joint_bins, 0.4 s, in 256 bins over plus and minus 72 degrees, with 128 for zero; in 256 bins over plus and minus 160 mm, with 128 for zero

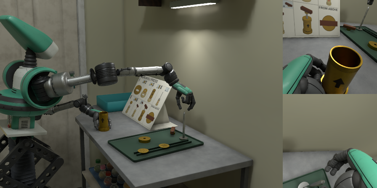R joints 117 40 -120 47 -99 68 -119, 682 -480 1028, 0 0 -100, 62 -79 0, 29, tips 15 25 124, 23 69 125, 6 69 125, -10 40 66, -21 39 60. L joints 26 27 -47 118 34 -51 60, 414 -90 864, -15 -71 -68, -98 21 0, 39, tips 14 -9 124, 15 -82 125, 6 -45 63, -10 -42 56, -22 -42 51. Torso joints 239. Base. Camera -367 -1594 1424, 56 80 -21, 82 -57 0

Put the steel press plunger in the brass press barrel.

123 130 127 132 126 123 133 72 128 130 128 128 125 128 128 126 128 128 128 128 128 128 128 128 128 128 128 128 128 128 62 128 128 128 128 128 128 128 128 128 128 128 128 128 128 128 128 128 128 128
